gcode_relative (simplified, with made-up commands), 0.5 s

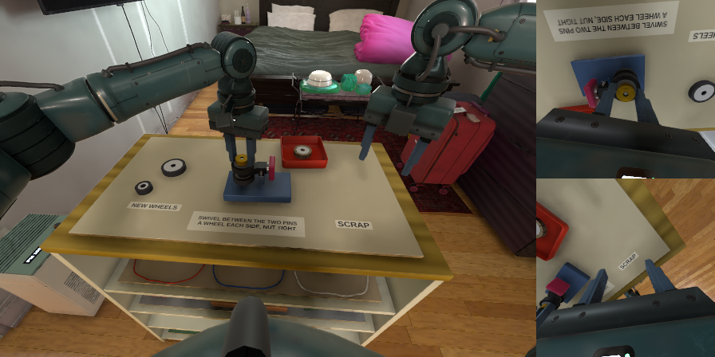R 429 -246 158, 0 0 -100, -64 -77 0, 67. L 524 25 107, 1 1 -100, 42 91 1, 34. Base. Head -4 42. Camera 113 -6 412, 74 -5 -67, -7 -100 0

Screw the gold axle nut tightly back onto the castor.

T2 G91 G1 X-0.1 Y0.4 Z11.1 A0.0 B0.0 C0.0 S41.3
